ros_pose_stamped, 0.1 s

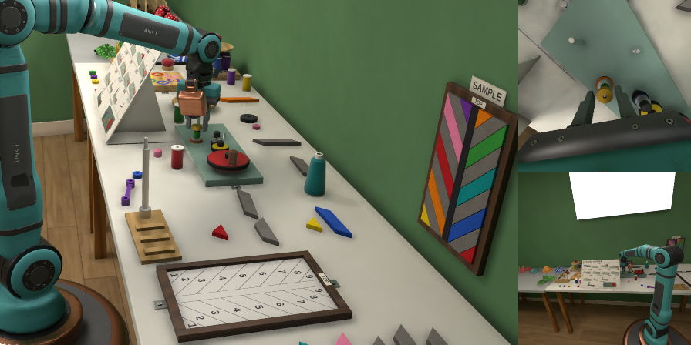R 575 66 67, 0 0 -100, 68 -73 0, 36. Base. Camera -343 -1340 690, 58 71 -41, 79 -60 8
pose: {position: {x: 0.5747, y: 0.0662, z: 0.0671}, orientation: {x: -0.931, y: -0.366, z: 0.001, w: 0.001}}
gripper: {position: 0.0362}
base: {forward: 0.0000, left: 0.0000, turn_left: 0.000}

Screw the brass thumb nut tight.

pose: {position: {x: 0.5746, y: 0.0659, z: 0.0670}, orientation: {x: -0.773, y: -0.634, z: -0.002, w: 0.003}}
base: {forward: -0.0001, left: -0.0001, turn_left: 0.000}
